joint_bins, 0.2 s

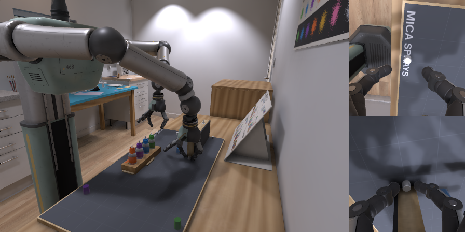R joints 92 -9 -127 57 -48 27 -11, 592 90 36, -5 19 -98, -100 6 6, 21, tips 0 -20 145, 23 103 129, 0 19 147, -23 101 131. L joints 98 64 -120 134 -71 -11 -22, 336 288 68, -5 -1 -100, 100 1 -5, 45, tips 0 32 145, 23 -103 129, 0 -31 146, -23 -103 129. Torso joints 753. Base. Camera 815 -634 440, -36 89 -29, 92 38 2

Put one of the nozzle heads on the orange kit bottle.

128 128 128 129 128 128 128 43 128 128 128 128 128 128 128 128 128 128 130 127 128 128 128 128 128 128 128 93 128 128 128 128 128 128 128 128 128 128 128 128 128 128 128 128
